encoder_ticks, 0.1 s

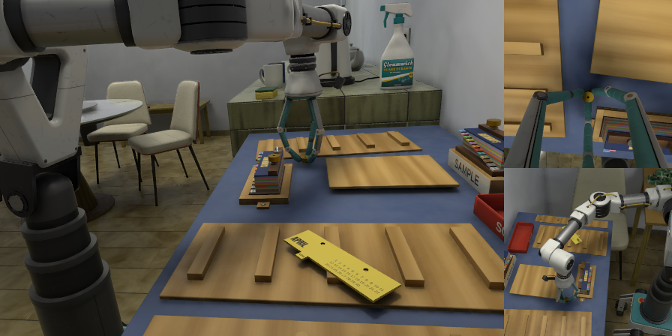R joints 96 -17 -94 56 -89 87 -1, 496 288 821, 0 0 -100, -29 -96 0, 18, tips 0 -15 198, 13 7 200, -13 8 199. Torso joints 253. Camera 606 -539 1084, -27 91 -32, 96 26 -8
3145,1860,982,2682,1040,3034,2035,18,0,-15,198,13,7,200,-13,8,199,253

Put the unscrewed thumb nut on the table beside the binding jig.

3139,1861,977,2682,1036,3028,2048,3,0,-11,197,3,4,197,-2,1,195,253
